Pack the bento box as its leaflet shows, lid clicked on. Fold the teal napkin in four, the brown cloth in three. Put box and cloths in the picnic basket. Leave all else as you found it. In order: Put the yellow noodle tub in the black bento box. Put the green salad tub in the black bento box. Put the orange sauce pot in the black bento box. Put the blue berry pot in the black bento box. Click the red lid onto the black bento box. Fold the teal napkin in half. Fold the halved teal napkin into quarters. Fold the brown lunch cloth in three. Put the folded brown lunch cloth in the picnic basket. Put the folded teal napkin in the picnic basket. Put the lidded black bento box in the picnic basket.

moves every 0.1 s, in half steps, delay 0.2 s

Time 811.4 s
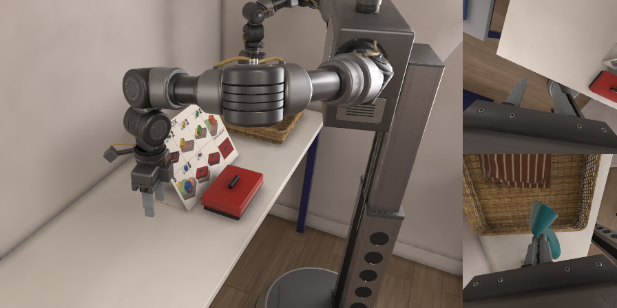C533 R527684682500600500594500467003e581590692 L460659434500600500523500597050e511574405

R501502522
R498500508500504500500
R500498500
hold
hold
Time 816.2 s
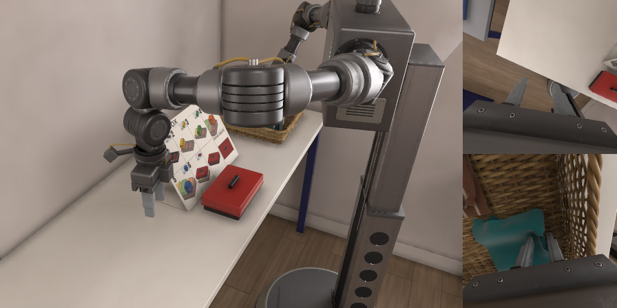C533 R560740673500600500591500458027e583614690 L460659433500600500523500597050e511574405

R508472497
R508464497500488500500
R506470496500464500500
R503482499500440500500
R503490499500426500500
R499494502500420500500
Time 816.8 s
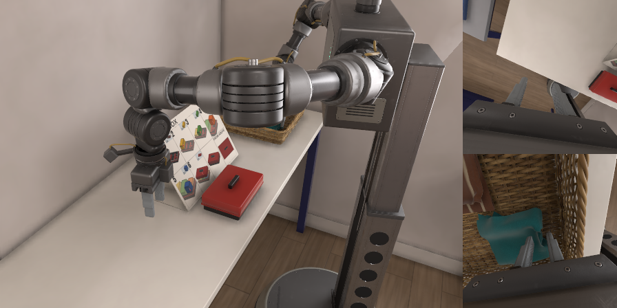C533 R561734672500600500596500471027e587610691 L460659433500600500523500597050e511574405

R500496500500418500500
R500496500500418500500
R500494500500418500500
R500494500500418500500
R500494500500418500500e506500501
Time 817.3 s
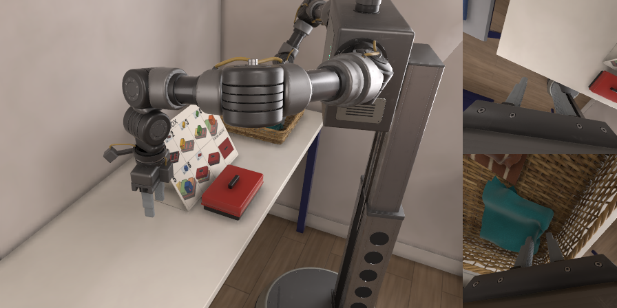C533 R561733673500600500593500536027e588609691 L460659433500600500523500597050e511574405

R500496500500418500500
R500496500500422500500
R500496500500438500500
R500498500500466500500
hold
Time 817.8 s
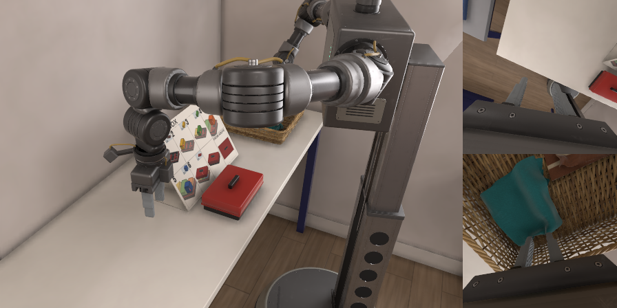C533 R561732673500600500551500586027e589609692 L460659433500600500523500597050e511574405

hold
hold
R497512501500500500540
R495526502500500500540
R495538502500500500540
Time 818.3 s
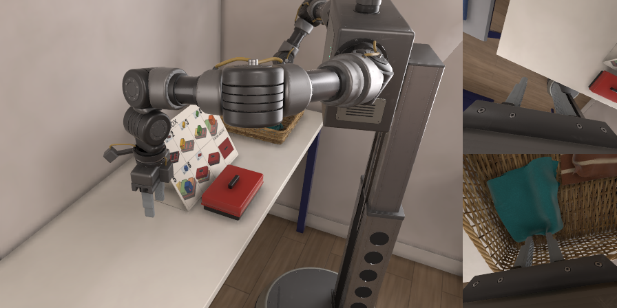C533 R561732673500600500543500590029e588609691 L460659433500600500523500597050e511574405

R494542504500500500540
R495538502500500500527
R497532503
R498526499
R499522502
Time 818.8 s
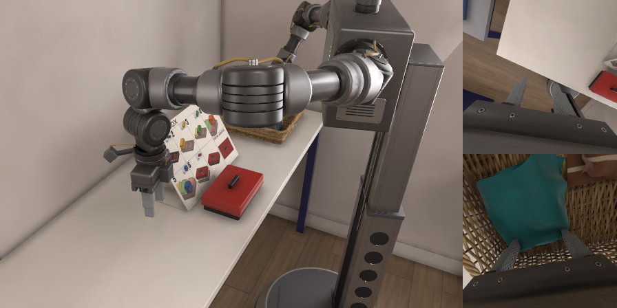C533 R559740673500600500543500591085e584614690 L460659433500600500523500597050e511574405

hold
R502502501
R502482501
R502458501
R499420502
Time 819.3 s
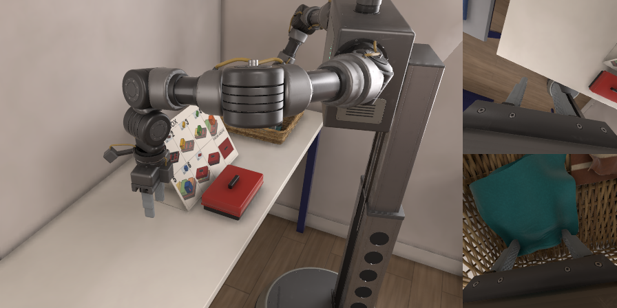C533 R559743673500600500543500590085e582617689 L460659433500600500523500597050e511574405

R498394499
R499388497
R501404498
R502442501
R499476502
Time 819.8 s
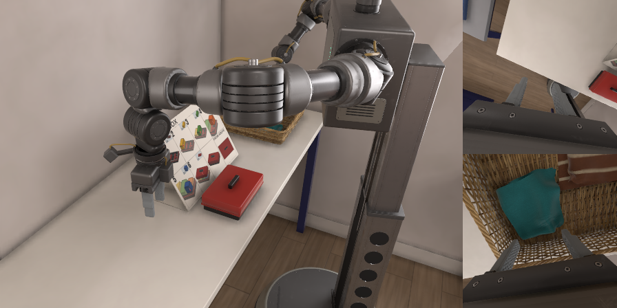C533 R559723673500600500543500590085e592606692 L460659433500600500523500597050e511574405

hold
hold
hold
R495498482500494500465
R486498463500486500500
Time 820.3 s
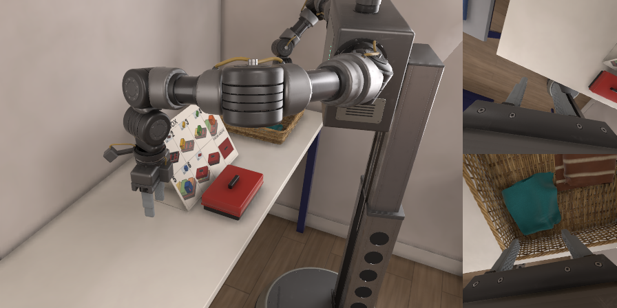C533 R559718673500600500543500590085e596602693 L460659434500600500523500597050e511574405

R473500435500476500500
R461502412500468500500e427522491
R454502390500462500500e402528483
R449500382500456500500
R449500377500454500500
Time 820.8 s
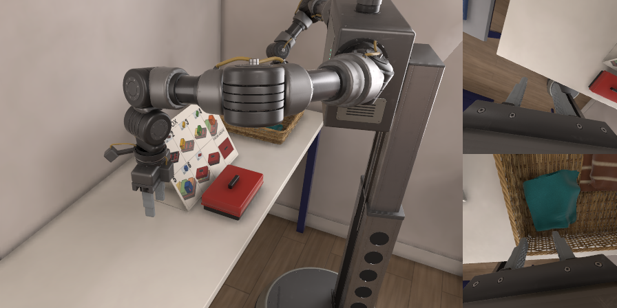C533 R553718657500600500523500597050e583606691 L460659434500600500523500597050e511574405

R448500375500454500500
R450502375500456500500e363538434
R448502375500454500500e362534423
R449500377500454500500e367530410
R448500375500454500500e375530398
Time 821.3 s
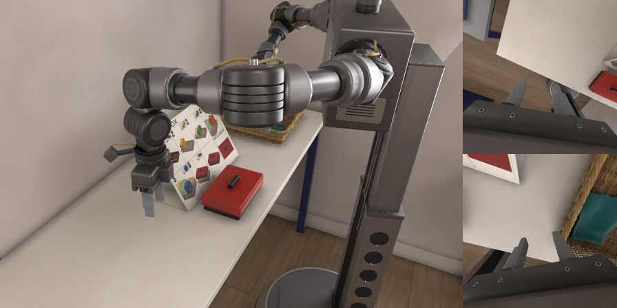C533 R541718630500600500489500599050e559614682 L460659433500600500523500597050e511574405

R448500375500456500500e383522391
R448500375500454500500e393518382
R448500375500454500500e404512379
R450502375500454500500e417510378
R450502375500454500500e428506374
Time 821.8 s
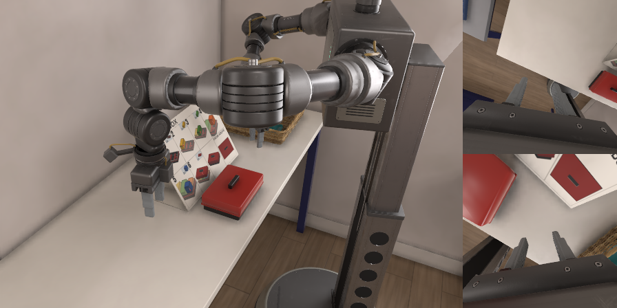C533 R529718601500600500453500588050e529620658 L460659433500600500523500597050e511574405

R450500375500454500500
R447500376500456500500
R449500377500456500500
R453500388499460502500
R460500400497464501500
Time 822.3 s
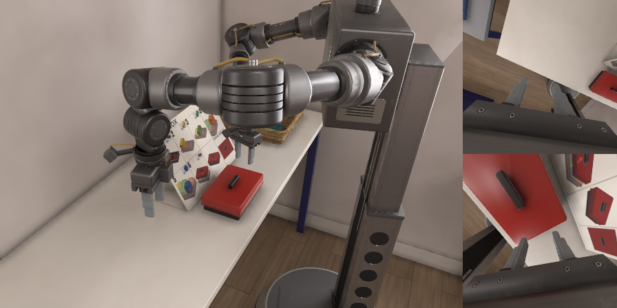C533 R516719571500600500423500564050e512622627 L460659433500600500523500597050e511574405

R468500426497472501500
R480500449500480500500
R489502475
R497506492
R499508502
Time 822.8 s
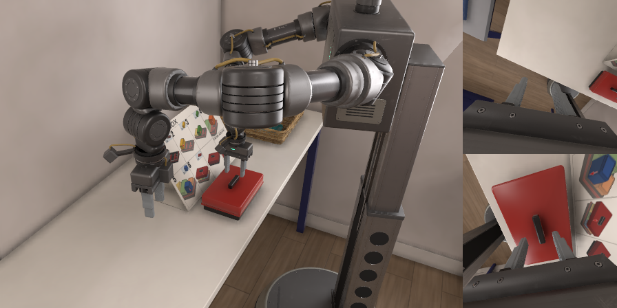C533 R508719551500600500410500543050e508621606 L460659433500600500523500597050e511574405

hold
hold
hold
R499518497
R495536496
R495548496500502500500
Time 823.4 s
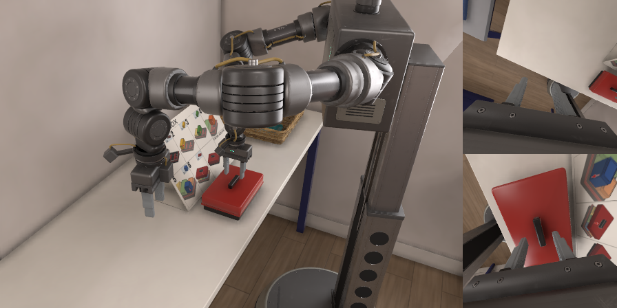C533 R508720551500600500410500543050e508622604 L460659433500600500523500597050e511574405

R496544498
R500528500
R502512501
hold
hold
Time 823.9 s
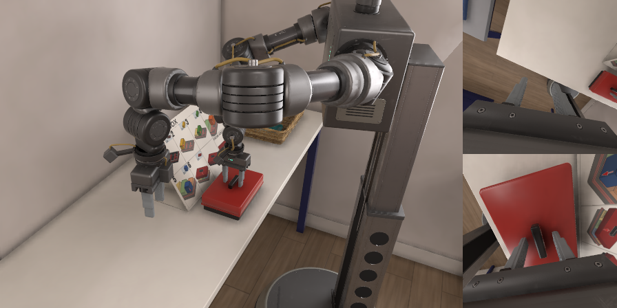C533 R507729550500600500410500544050e510628602 L460659433500600500523500597050e511574405

hold
R500500500500500500460
R500500500500500500460
R500500500500500500460
hold
R500498500500500500466
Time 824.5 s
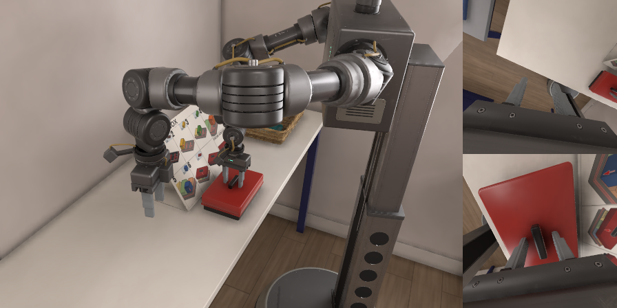C533 R507729550500600500410500544042e510628602 L460659433500600500523500597050e511574405

hold
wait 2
R500488500
R500470500
R500438500
R500404500
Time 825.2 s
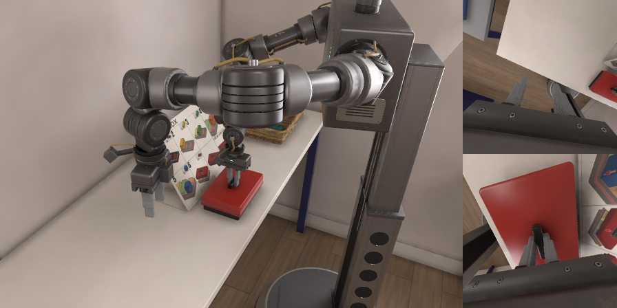C533 R507729550500600500410500544015e510627602 L460659433500600500523500597050e511574405

R506378511
R511374534e477400540
R521402569e486404568
R530446606e502434596
R538480632e520468624
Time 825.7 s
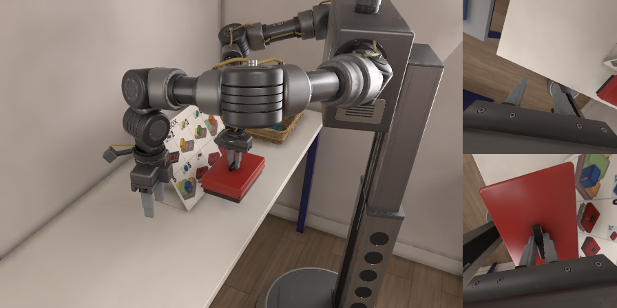C533 R508706554500600500410500544015e505609610 L459659433500600500523500597050e511574405

R540494642e534484632
R539496639
R540496637
R541494636
R542494634
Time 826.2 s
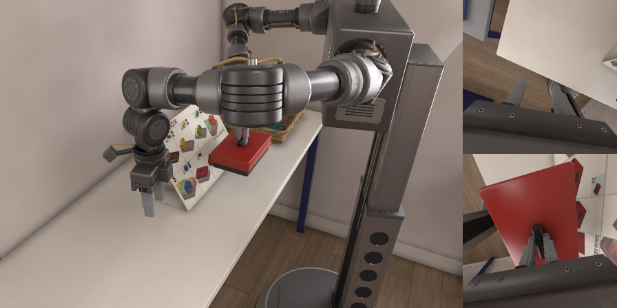C533 R517702585500600500410500544015e514605641 L459659434500600500523500597050e511574405

R541494636
R539494635
R539494635
R538494637
R536494636
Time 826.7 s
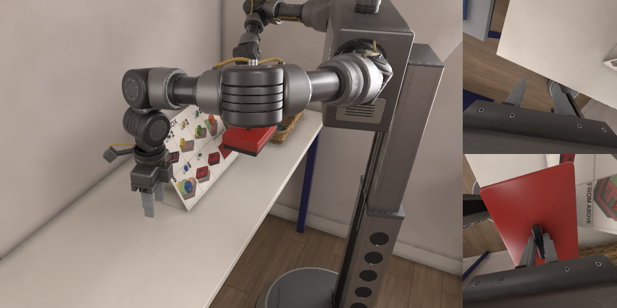C533 R526702617500600500410500544015e539602672 L459659434500600500523500597050e511574405

R529494637e631474574
R518494632502508501500e615474555
R499494625502518501500
R480494614502536501500
R464492602503558499500
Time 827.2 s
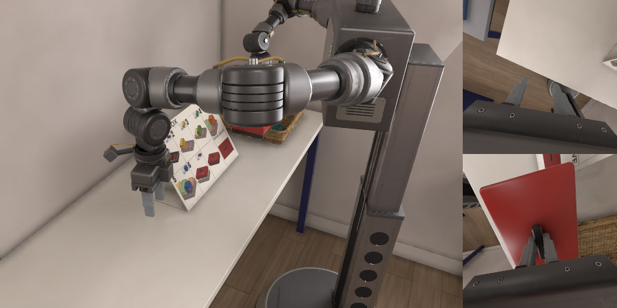C533 R533703647500600500411500545015e564599687 L460659434500600500523500597050e511574405

R453490593502574501500
R443490586502580501500
R438490582502580501500
R433492579502580501500
R431492578502580501500
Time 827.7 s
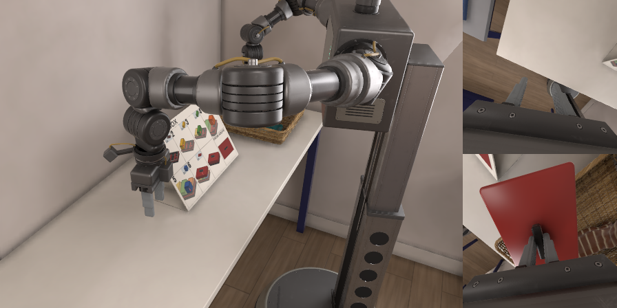C533 R523703674500600500447500585015e570598689 L459659434500600500523500597050e511574405

R432492576502578501500e450504479
R432490576502578501500e442504473
R434490575502576501500
R443488566502568501500
R458490549502550501500
